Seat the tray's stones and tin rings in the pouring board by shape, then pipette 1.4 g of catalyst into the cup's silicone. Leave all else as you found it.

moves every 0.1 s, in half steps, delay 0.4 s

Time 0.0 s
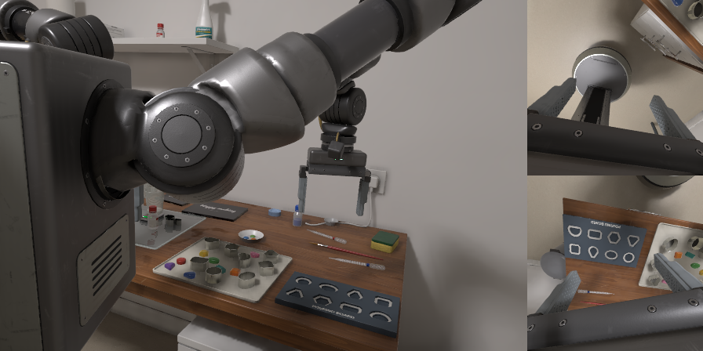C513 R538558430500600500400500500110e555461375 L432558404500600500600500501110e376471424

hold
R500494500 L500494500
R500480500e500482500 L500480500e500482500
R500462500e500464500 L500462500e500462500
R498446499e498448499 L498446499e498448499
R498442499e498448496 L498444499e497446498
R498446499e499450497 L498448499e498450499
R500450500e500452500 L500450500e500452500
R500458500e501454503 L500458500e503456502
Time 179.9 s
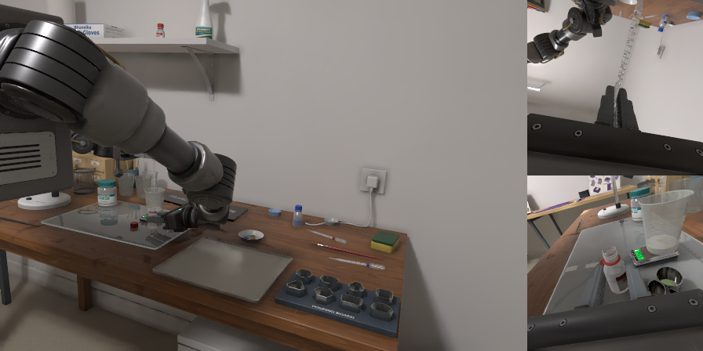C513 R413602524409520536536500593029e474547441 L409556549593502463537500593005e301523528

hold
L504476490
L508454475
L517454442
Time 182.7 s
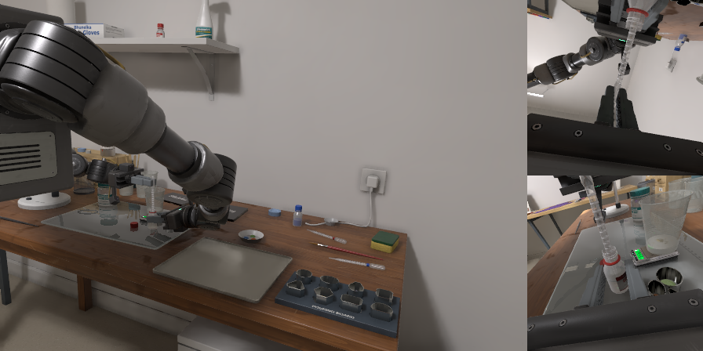C513 R413602524409520536536500593029e474547441 L416573523593502463537500593005e302532526

hold
hold
hold
hold
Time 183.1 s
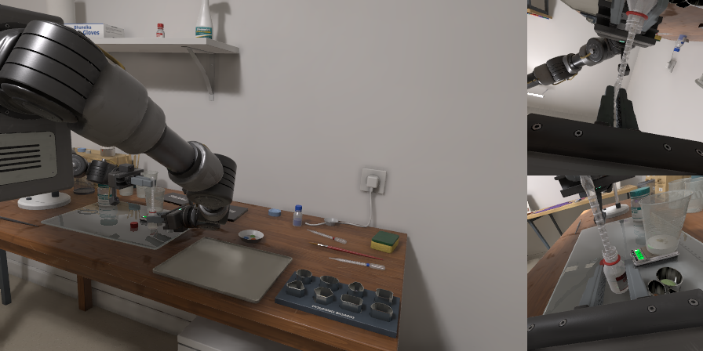C513 R413602524409520536536500593029e474547441 L416573523593502463537500593006e302532526

hold
hold
hold
hold
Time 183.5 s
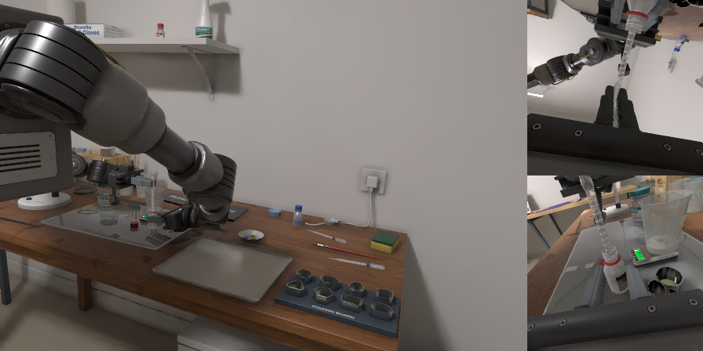C513 R413602524409521536536500593029e474547441 L416573523593502463537500593006e302532526

hold
hold
hold
hold
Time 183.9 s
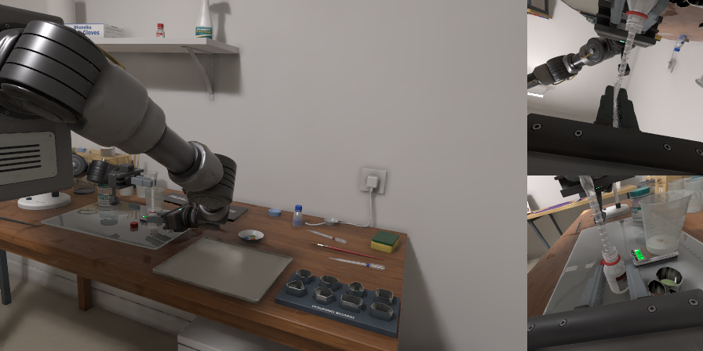C513 R413602524409520536536500593029e474547441 L416573523593502463537500593006e302532526

hold
hold
hold
hold
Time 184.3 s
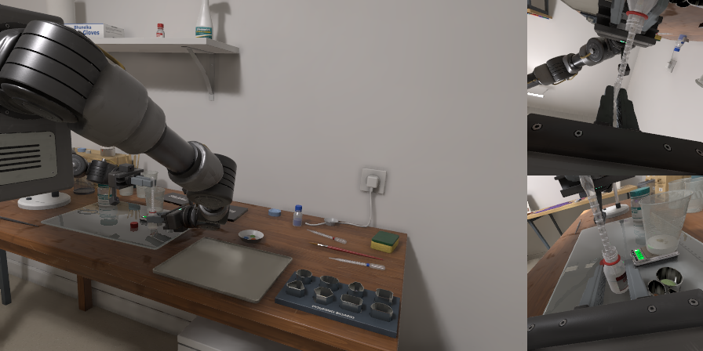C513 R413602524409520536536500593029e474547441 L416573523593502463537500593006e302532526

hold
hold
hold
hold
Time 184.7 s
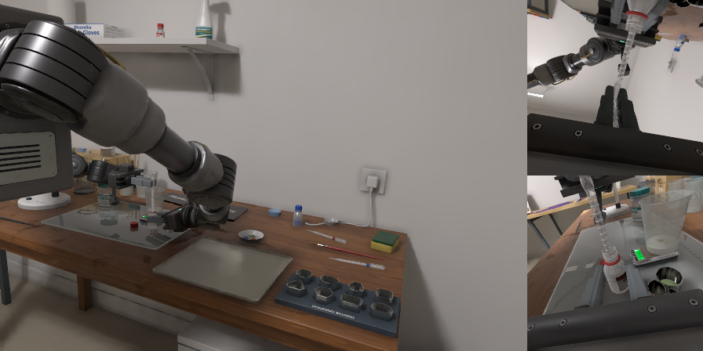C513 R413602524409520536536500593029e474547441 L416573523593502463537500593006e302532526

hold
hold
hold
hold
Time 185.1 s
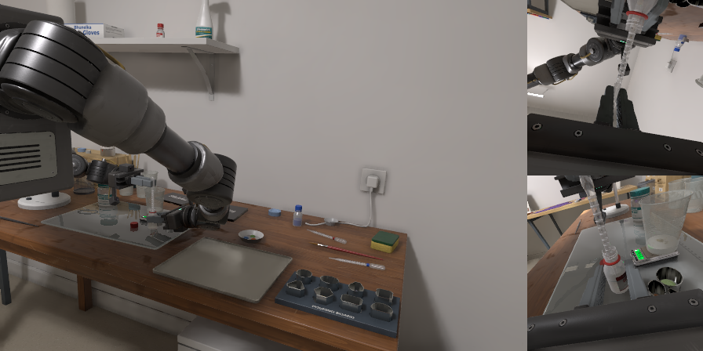C513 R413602524409520536536500593029e474547441 L416573523593502463537500593006e302532526

hold
hold
hold
hold
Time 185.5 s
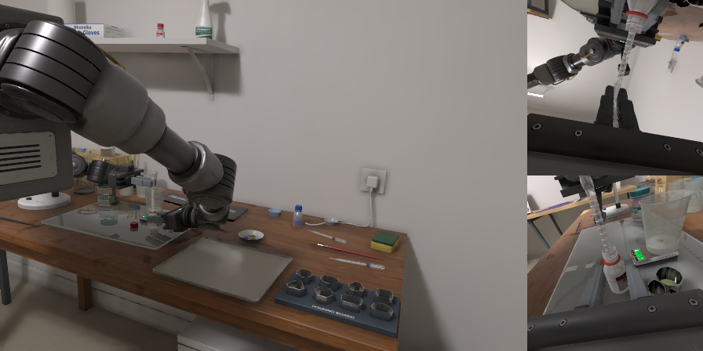C513 R413602524409520536536500593029e474547441 L416573523593502463537500593006e302532526

hold
hold
hold
hold
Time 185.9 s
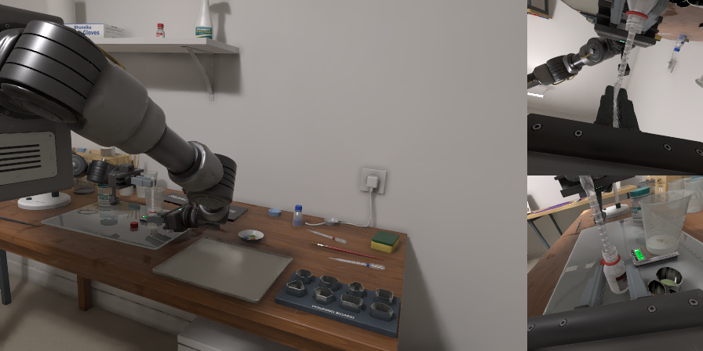C513 R413602524409520536536500593029e474547441 L416573523593502463537500593006e302532526

hold
hold
hold
hold
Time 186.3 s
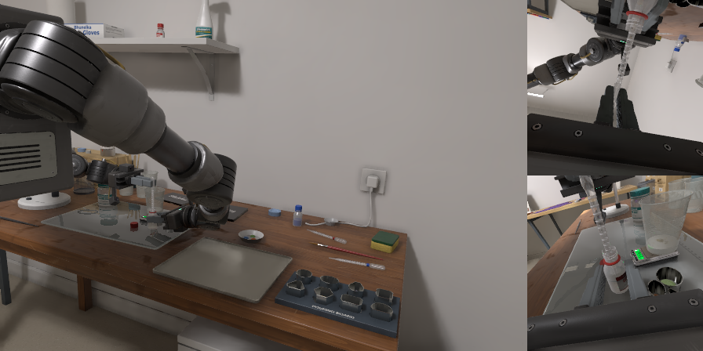C513 R413602524409520536536500593029e474547441 L416573523593502463537500593006e302532526

hold
hold
hold
hold
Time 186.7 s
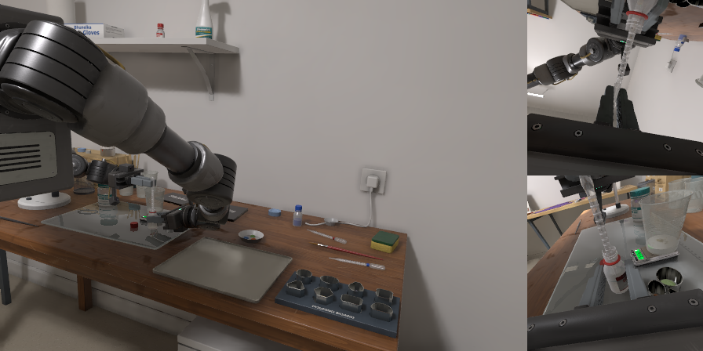C513 R413602524409520536536500593029e474547441 L416573523593502463537500593006e302532526

L500500500500500500509
hold
hold
hold
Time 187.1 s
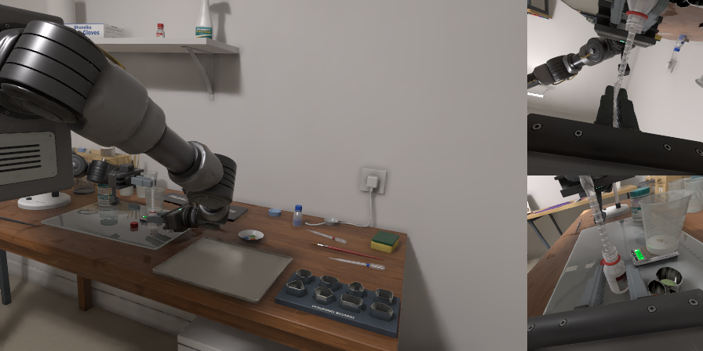C513 R413602524409520536536500593029e474547441 L416573523593502463537500593006e302532526

hold
hold
hold
hold
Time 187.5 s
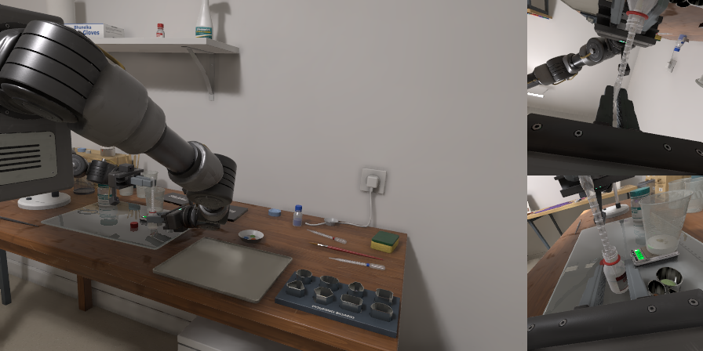C513 R413602524409520536536500593029e474547441 L416573523593502463537500593007e302532526

hold
L502500501500500500504
hold
hold
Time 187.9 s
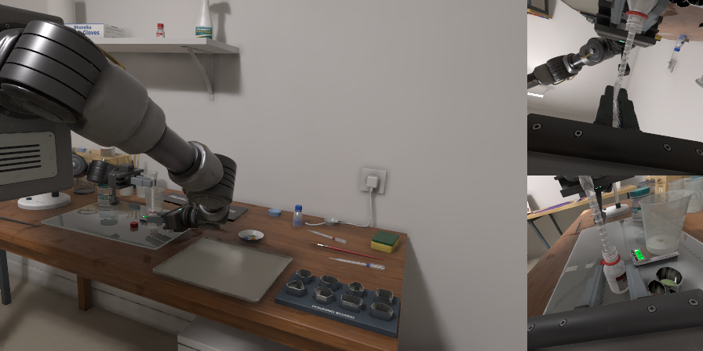C513 R413602524409520536536500593029e474547441 L416573523593502463537500593007e302532526

L500500500500500500504
hold
hold
hold
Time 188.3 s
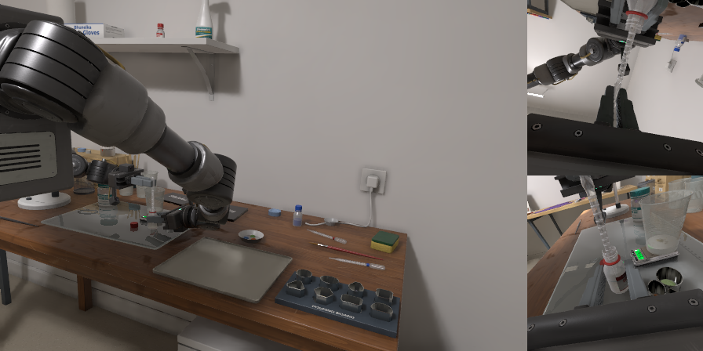C513 R413602524409520536536500593029e474547441 L416573523593502463537500593006e302532526

hold
L500500500500500500509
hold
hold
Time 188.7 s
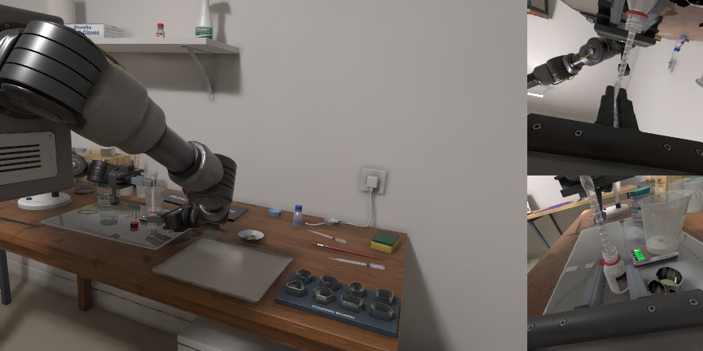C513 R413602524409520536536500593029e474547441 L416573523593502463537500593005e302532526

hold
hold
hold
hold
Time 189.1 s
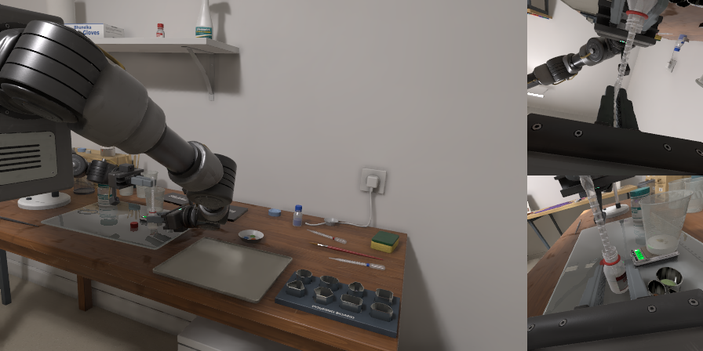C513 R413602524409520536536500593029e474547441 L416573523593502463537500593006e302532526

hold
hold
hold
hold
